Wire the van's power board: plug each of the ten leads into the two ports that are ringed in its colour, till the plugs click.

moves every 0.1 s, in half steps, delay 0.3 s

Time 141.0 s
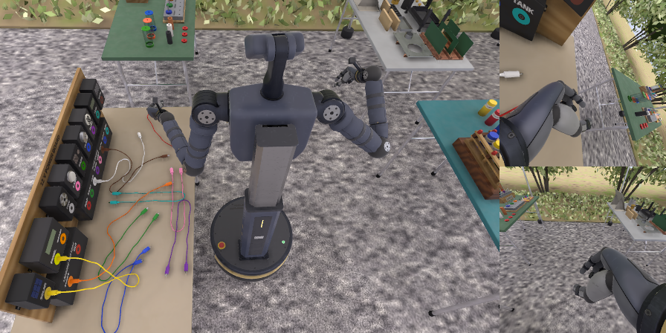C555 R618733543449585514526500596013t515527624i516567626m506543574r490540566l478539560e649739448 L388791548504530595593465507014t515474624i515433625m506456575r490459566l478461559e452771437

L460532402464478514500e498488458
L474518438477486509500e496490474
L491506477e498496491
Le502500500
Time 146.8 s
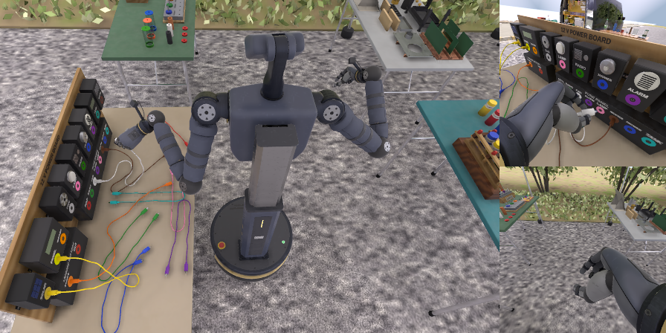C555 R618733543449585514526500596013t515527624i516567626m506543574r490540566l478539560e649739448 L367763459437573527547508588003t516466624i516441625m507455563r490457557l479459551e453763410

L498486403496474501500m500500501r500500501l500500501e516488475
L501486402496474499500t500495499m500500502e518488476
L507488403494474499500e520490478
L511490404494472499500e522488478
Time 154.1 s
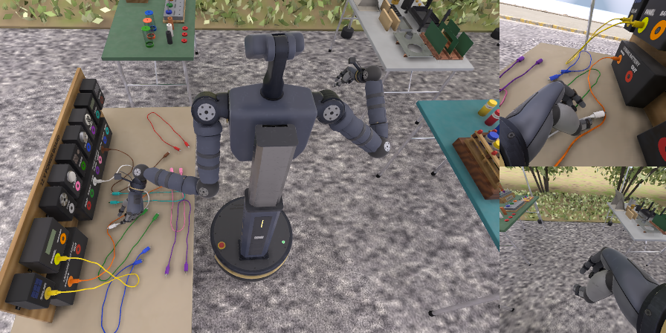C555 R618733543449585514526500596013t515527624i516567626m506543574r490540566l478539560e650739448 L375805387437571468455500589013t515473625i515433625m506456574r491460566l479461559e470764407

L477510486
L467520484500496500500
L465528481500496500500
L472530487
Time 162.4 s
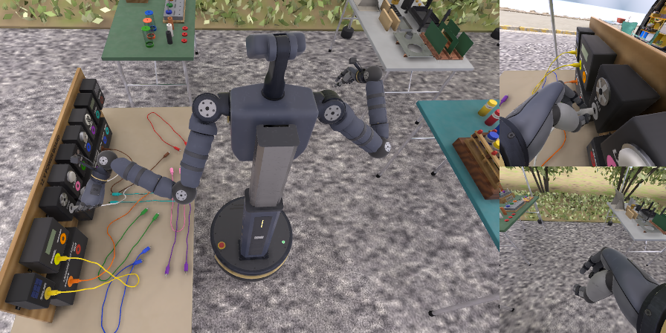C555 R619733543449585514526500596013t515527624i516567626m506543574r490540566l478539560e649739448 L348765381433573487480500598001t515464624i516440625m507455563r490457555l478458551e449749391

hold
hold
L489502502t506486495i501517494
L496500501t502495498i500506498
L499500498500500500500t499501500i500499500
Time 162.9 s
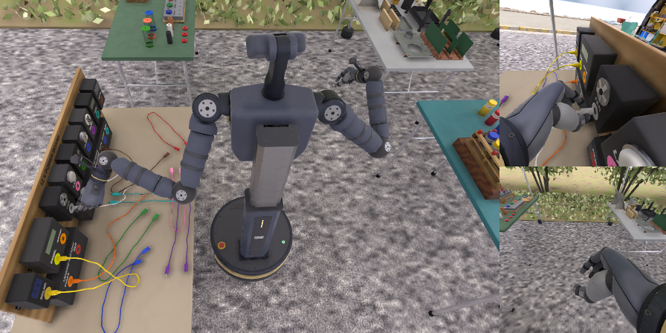C555 R619733543449585514526500596013t515527624i516567626m506543574r490540566l478539560e649739448 L348765381433573486480500598001t515463624i518439626m507455563r490457555l478458551e449749391

L500500498t500502500i501498500
L502498499t500503500i501497500
Lt500504500i500496500
Lt500507500i499495500m500501505r500502504l501502502
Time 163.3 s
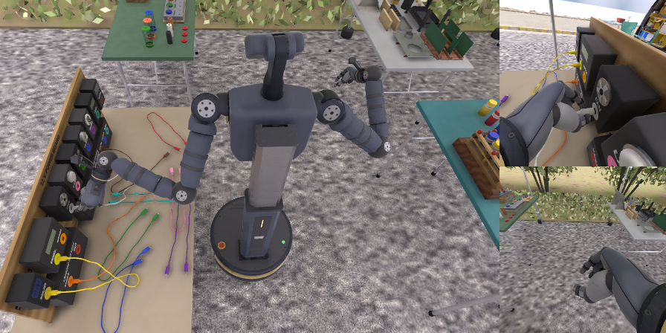C555 R618733543449585514526500596013t515527624i516567626m506543574r490540566l478539560e649739448 L348765381433573487480500598004t515465624i517438626m507455563r490457555l478458551e450749391

Li498497500m500502507l500501503
Lm500502507r500502507l501502506
Lm500500506l500501504
Lm499500505r500500502
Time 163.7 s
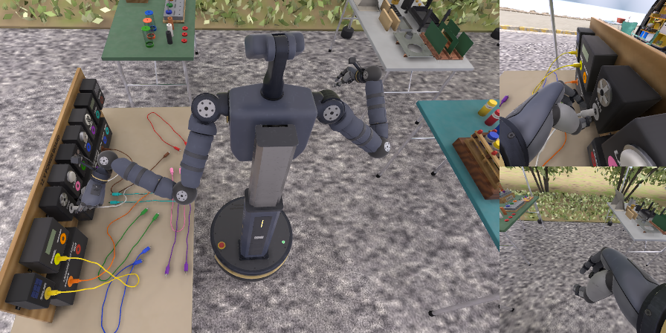C555 R618733543449585514526500596013t515527624i516567626m506543574r490540566l478539560e649739448 L348765380433573487480500598010t515469624i517434626m507455564r490457556l478459551e450749391

L500502500500502502500m500500502r500500502l500500502
L500506500499504504500m500500502r500500502
L502508500499504506500
L502508500499506506500r500500502l501500501e518500494
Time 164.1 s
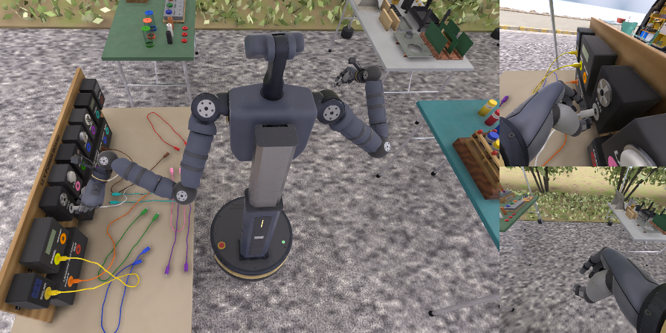C555 R618733543449585514526500596013t515527624i516567626m506543574r490540566l478539560e649739448 L348765380433573487480500598013t515473624i516432626m506457573r490459563l478461557e451749391

L502508500499506506500e516498494
L502506500499504504500r500501501l500500501
hold
L500502500
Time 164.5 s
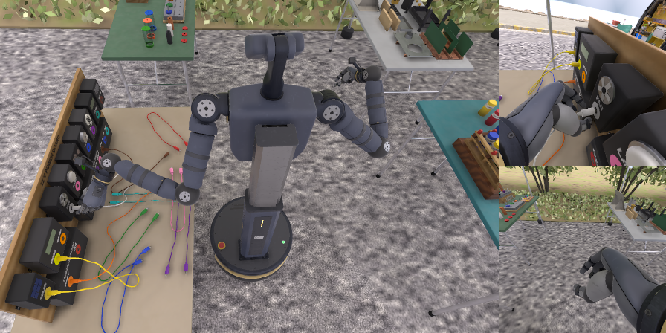C555 R618733543449585514526500596013t515527624i516567626m506543574r490540566l478539560e649739448 L348767380430570488484500599013t515473624i516432626m507457574r490459565l479461559e453750390

hold
Lt500496500i500507499
hold
Lt500496500i500506500
Lt500497500i500504500
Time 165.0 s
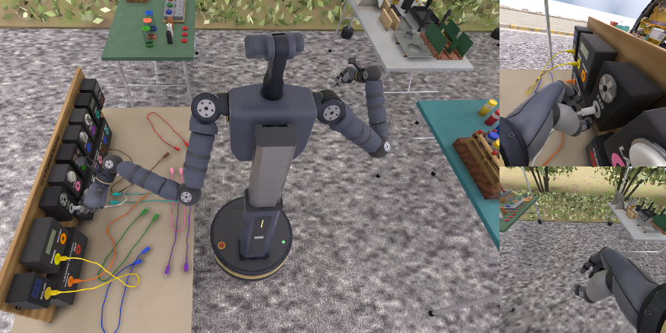C555 R618733543449585514526500596013t515527624i516567626m506543574r490540566l478539560e649739448 L348767381429569489485500599013t515473624i516433626m507457574r490460566l478461559e455750390

Lt500497500i500504500
Lt500497500i501506500
Lt500499500i500502500
Lt500495498i501507497m500500499r500500499l501500499
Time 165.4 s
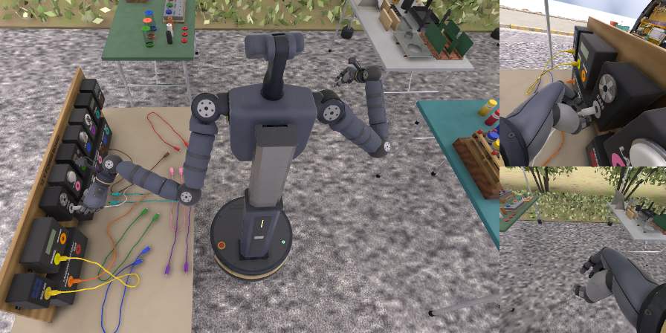C555 R618733543449585514526500596013t515527624i516567626m506543574r490540566l478539560e649739448 L348767381429569489485500599005t515468624i516440626m507457574r490460566l478461559e455750390

Lt501489496i502511495m500500497r500500497l501500497
Lt501486495i502514494
Li502512496m500500497r500500497
Lt501487496m500500497r500500497l500500498
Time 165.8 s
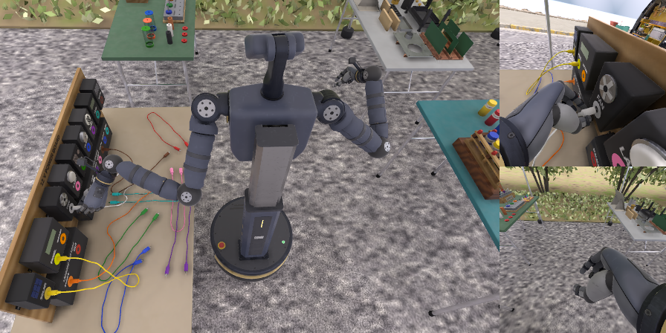C555 R618733543449585514526500596013t515527624i516567626m506543574r490540566l478539560e649739448 L349767380429569489485500599004t515468624i516441626m507456574r490460566l478461559e455750390

Li502513496m500500497l500500498
Lm500500497r500500497l501499498
Lm500500497r500500497l501499498
L498500500t502480493i504520491m500500497l500499498
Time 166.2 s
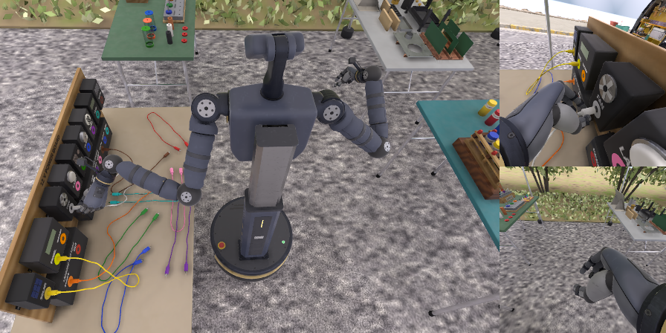C555 R618733543449585514526500596013t515527624i516567626m506543574r490540566l478539560e649739448 L348767381429569489485500599003t515467624i516442625m507456570r491460561l479460556e455750390

L496498499500496500500t503472488i505527486m500500497r499499498l500500498
L492498498500492502500i505528486m500500497l500499498
L487498503500490502500t504472488i503529485
L483500504500488500500m500499498r500499499l500499499
L481500504500486500500i506528486r500499499
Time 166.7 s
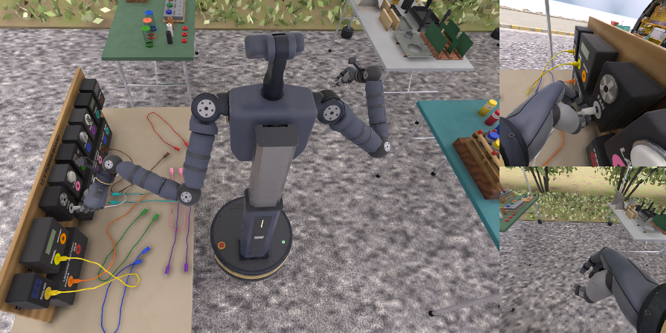C555 R618733543449585514526500596013t515527624i516567626m506543574r490540566l478539560e649739448 L349767380429570489484500599002t515466624i518442625m507456566r491460558l479459553e454750390

L476500505500486502500
L472500506500486502500t510473489r500499499
L468500507500490500500t509473489r500499499
L465500508500494500500
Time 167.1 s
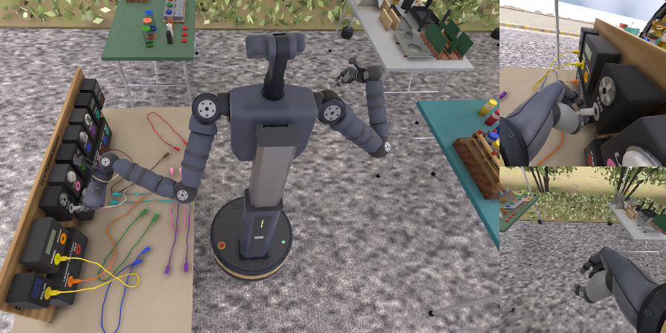C555 R619733543449585514526500596013t515527624i516567626m506543574r490540566l478539560e649739448 L348767380431570482474500597001t511465623i516442625m507455563r490459557l478458551e450751393

L465500508500498502500
hold
L469502509t511478490i506531485r500499500
R490496500
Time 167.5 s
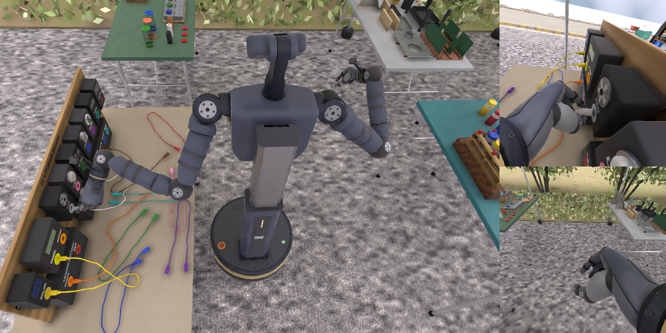C555 R619733543449585514526500596013t515527624i516567626m506543574r490540566l478539560e649739448 L346767380433570475465500594000t507461622i516440625m507455563r490458556l478458551e444752396

L470502507
L476502507t506489496i503517494
L485500505500502502500t500501500i500501500r500501500e497494495
L493500503t500502501i500499500
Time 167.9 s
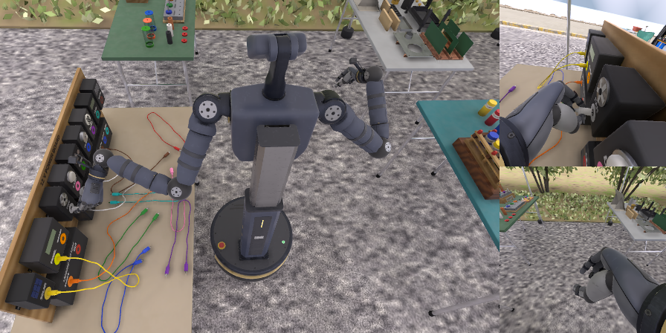C555 R619733543449585514526500596013t515527624i516567626m506543574r490540566l478539560e649739448 L346767380433570474464500593000t506459621i515439626m507455563r490457556l478458551e443752397

L500500500500500498500t500504501i500499500
L506500499500500498500t501505500i500499499
L508498500500502500500t501505500i500498499
L515498499499510504500
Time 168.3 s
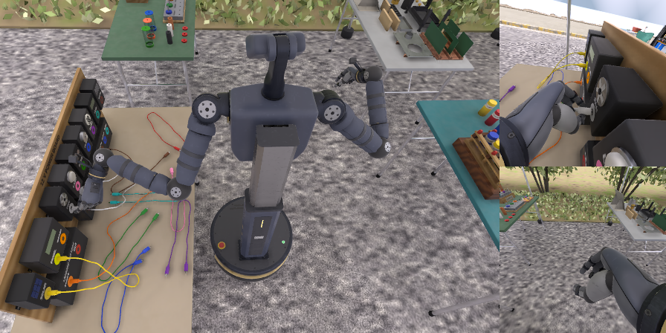C555 R619733543449585514526500596013t515527624i516567626m506543574r490540566l478539560e649739448 L346767381433569474464500593000t505460621i515436626m507455563r490458556l478458551e444751396

R500500502 L521498497499520506500t503504502i500499500m500500502r500501502l500501502
L530500497498528508500t506504502m500502507r500501506l500501503
L531498497500532508500t507505502i500501500m500502508r500501506l501503504
R502500499 L529498501500528508500t506503502m499501507r500501503l501501505e569488471
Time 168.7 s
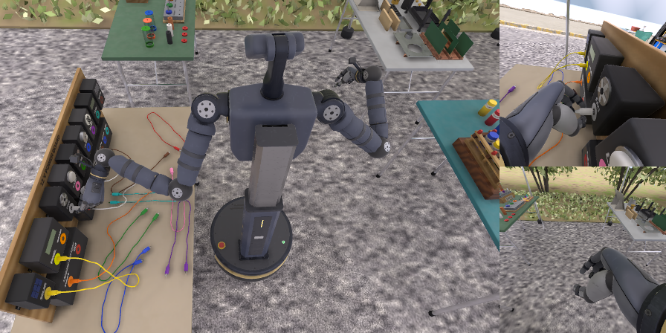C555 R618733543449585514526500596013t515527624i516567626m506543574r490540566l478539560e649739448 L347766381432569476467500594006t506465621i515434625m507455563r490458556l478458551e447751395

L518498500499518506500t504502501m499499504r500500502l500500503
L508500500t502501501m500500502r500500502l500500503
L500502500500504500500m500500502
Lm500500502r500500502
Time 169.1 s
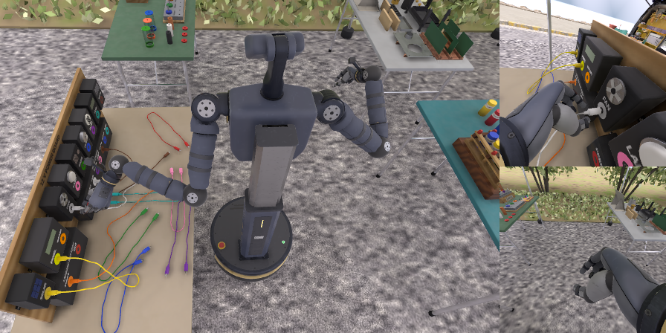C555 R618733543449585514526500596013t515527624i516567626m506543574r490540566l478539560e650739448 L353766381425565490487500599010t513470623i515434625m507457571r490459562l479461556e462750389

L500500500r500500502l500500501
Ll500500501
hold
Lt500497500i500504500
